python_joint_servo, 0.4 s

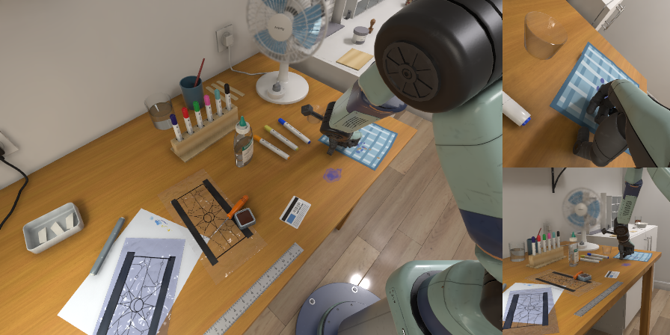R joints 35 44 -34 111 -36 21 104, 150 -478 -4, 0 0 -100, -65 -76 1, 11, tips 18 28 106, 18 66 107, 6 43 74, -10 40 66, -22 39 60. Camera 416 82 619, 1 -61 -79, -100 0 -1
arm.servo_j([0.619, 0.763, -0.596, 1.944, -0.630, 0.369, 1.824])
arm.gripper.move(0.011)
arm.move_thumb(0.018, 0.028, 0.106)
arm.move_index(0.018, 0.066, 0.107)
arm.move_middle(0.006, 0.043, 0.074)
arm.move_ring(-0.010, 0.040, 0.066)
arm.move_little(-0.022, 0.039, 0.060)

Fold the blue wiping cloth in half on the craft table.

arm.servo_j([0.627, 0.766, -0.588, 1.942, -0.626, 0.370, 1.819])
arm.gripper.move(0.005)
arm.move_thumb(0.018, 0.033, 0.106)
arm.move_index(0.018, 0.061, 0.108)
arm.move_little(-0.021, 0.039, 0.059)
